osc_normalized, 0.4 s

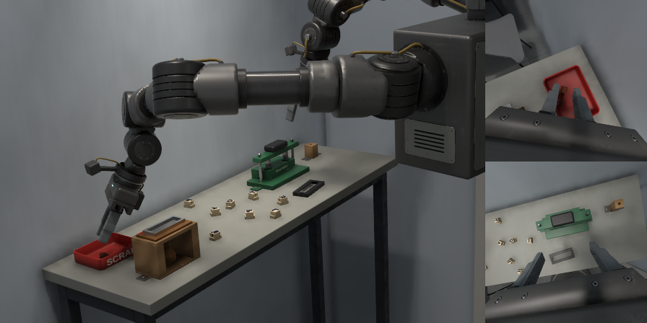R 577 0 194, 32 7 -94, 21 -98 0, 86. L 562 611 62, 21 45 -87, 90 -44 0, 26. Camera -863 1384 712, 74 -60 -31, -65 -76 -7

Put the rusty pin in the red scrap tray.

[0.000, 0.000, 0.000, 0.000, 0.000, 0.000, -0.57, -0.056, -0.118, 0.424, 0.000, 0.000, 0.000, 0.52]
